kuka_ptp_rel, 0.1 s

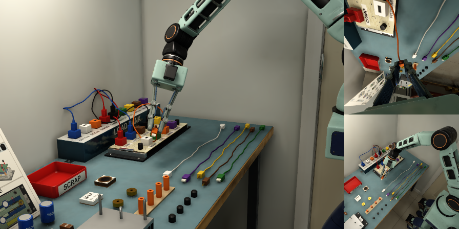R joints 13 41 12 95 35 51 33, 560 119 125, 1 57 -82, -87 -40 -29, 16. Torso joints 378. Base. Camera 20 1166 479, 41 -87 -27, -91 -42 -1

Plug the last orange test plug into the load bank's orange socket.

PTP_REL {A1 -0.24, A2 -1.96, A3 0.06, A4 -0.87, A5 -1.74, A6 -0.82, A7 -2.42}
GRIP(0.0)
